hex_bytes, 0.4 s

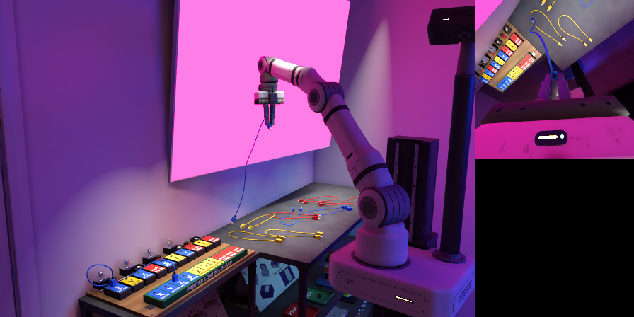R 127 161 1722, 2 99 -10, 93 1 36, 11. Base. Camera 654, 0 18 98, 100 0 0

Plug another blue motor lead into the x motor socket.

8017EE7FE8007FD813FFF800800800
